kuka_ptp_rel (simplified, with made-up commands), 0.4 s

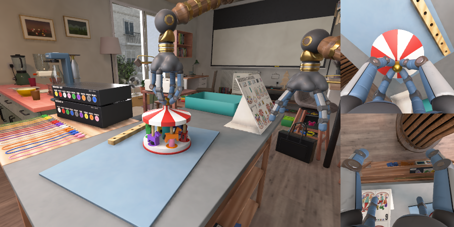R joints 50 -19 -74 118 -20 -111 -74, 408 11 130, 0 0 -100, 0 100 0, 195, tips 0 -110 179, 109 0 179, 0 109 179, -109 0 179. L joints -12 86 121 116 -72 -64 135, 447 542 199, 0 0 -100, 45 90 0, 23, tips 0 22 178, 22 0 178, 0 -21 179, -22 0 178. Torso joints 549. Base. Camera -259 548 346, 96 -3 -28, -3 -100 0

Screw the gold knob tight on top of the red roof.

R: PTP_REL {A1 0.14, A2 0.05, A3 -0.20, A4 0.13, A5 0.01, A6 -0.21, A7 0.01}
L: PTP_REL {A1 -1.98, A2 -3.48, A3 -2.72, A4 0.03, A5 1.74, A6 -4.26, A7 -28.84}
L: GRIP(8.4)
L: SET_middle({middle_x 0.1, middle_y -1.0, middle_z -0.1})
SET_torso({t1 -1.4})
